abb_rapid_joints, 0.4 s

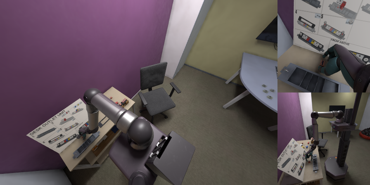R joints -4 90 23 87 -11 -36 16, 524 293 821, -3 53 -85, 100 5 0, 21, tips 15 22 124, 15 72 126, 7 44 74, -10 40 66, -21 39 60. Torso joints 898. Base. Camera -9 98 1776, 39 -46 -80, -77 -64 0
MoveAbsJ [-4.4,90.1,22.8,87.0,-11.4,-35.5,16.0], vmax, fine, tool0;
g_MoveTo 21.3;
Set_thumb [15.1,21.6,124.3];
Set_index [15.3,72.1,125.6];
Set_middle [6.6,43.7,74.1];
Set_ring [-9.9,40.4,65.9];
Set_little [-21.4,38.9,59.7];
Set_torso [898.1];
Set_base [0.0,0.0,0.0];

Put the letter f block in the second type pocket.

MoveAbsJ [-4.5,92.1,22.7,84.8,-12.3,-35.2,16.2], vmax, fine, tool0;
g_MoveTo 12.9;
Set_thumb [15.1,26.6,124.3];
Set_index [15.3,66.1,125.6];
Set_middle [6.6,43.7,74.3];
Set_ring [-9.9,40.4,65.6];
Set_little [-21.2,38.9,59.9];
